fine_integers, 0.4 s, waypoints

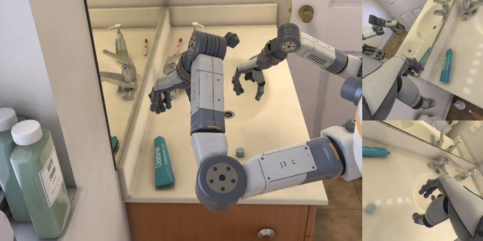R 536 -50 162, 0 0 -100, 99 16 0, 46, tips 15 17 124, 24 78 125, 6 77 125, -10 40 66, -22 39 59. L 460 278 283, 1 -4 -100, -99 -11 0, 74, tips 15 -3 125, 21 -90 125, 4 -93 125, -12 -92 122, -27 -92 108. Camera -193 802 820, 65 -52 -56, -65 -76 -5
53607,-4977,16234,20313,23937,-17,4604,1520,1669,12444,2361,7824,12531,595,7722,12547,-969,3965,6621,-2165,3889,5913,46005,27825,28348,23210,-20818,433,7385,1525,-284,12451,2097,-9047,12527,407,-9290,12537,-1244,-9196,12165,-2718,-9231,10802

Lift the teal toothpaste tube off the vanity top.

52044,-2199,13482,15260,27553,-34,3670,1524,2369,12330,2359,7251,12508,594,7264,12426,-968,4041,6453,-2147,3890,5792,52631,25029,21953,25570,-17057,1531,6446,1525,-684,12450,2097,-8647,12527,408,-8632,12534,-1246,-8745,12159,-2762,-8938,10924
